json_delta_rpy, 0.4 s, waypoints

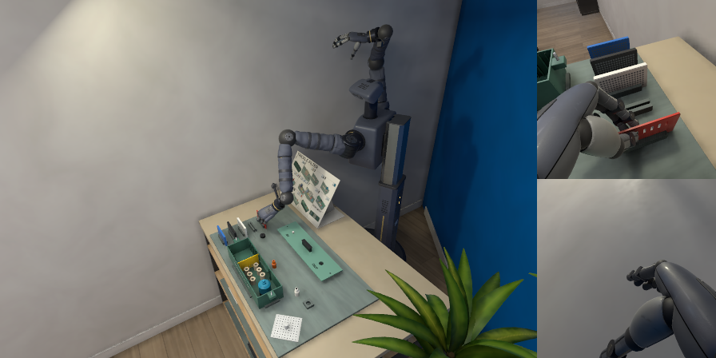R 222 8 826, 68 7 -73, 59 54 60, 96, tips 15 -12 123, 21 106 124, 4 106 125, -13 107 122, -28 104 102. L 361 649 72, 45 -21 -87, -41 -91 1, 1, tips 15 -37 125, 24 -53 126, 6 -54 125, -10 -41 66, -21 -40 59. Base. Camera -627 1666 1219, 56 -63 -53, -78 -62 -10

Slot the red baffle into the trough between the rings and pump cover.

{"right": {"position": {"x": 0.3, "y": 0.1, "z": 0.0}}, "left": {"position": {"x": -0.1, "y": -0.5, "z": 5.8}, "grip": 0.00, "thumb": {"thumb_x": 3.1, "thumb_y": -28.2, "thumb_z": -13.0}, "index": {"index_x": -3.9, "index_y": 14.6, "index_z": -7.0}, "middle": {"middle_x": -1.3, "middle_y": 12.7, "middle_z": -7.3}, "ring": {"ring_x": 0.0, "ring_y": 0.0, "ring_z": -5.1}, "little": {"little_x": 1.0, "little_y": 0.0, "little_z": -3.4}}}
